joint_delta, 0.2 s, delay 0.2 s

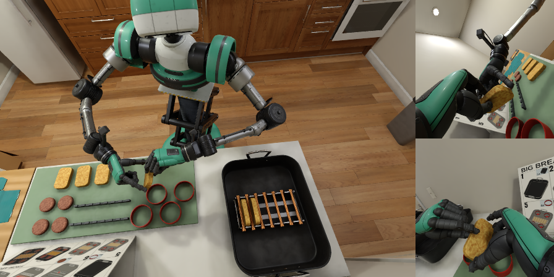R joints 67 35 -61 90 106 -34 19, 553 65 170, -25 83 -49, 90 39 21, 72, tips 15 -12 123, 15 105 123, 6 45 64, -10 42 57, -22 42 51. L joints 42 56 -34 117 91 -27 -44, 540 85 186, 60 -44 -66, -17 74 -65, 6, tips 15 -32 124, 15 -61 125, 7 -45 64, -10 -42 57, -22 -41 52. Torso joints 243. Base. Camera 721 369 846, -48 -17 -86, -30 95 -2

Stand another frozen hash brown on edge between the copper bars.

R497534538494534450466495t500503501i500496501m500499510r500499507l500498505 L492508511499523496482494t500493498i501507498m500500500r500500500l500500500 B500500500
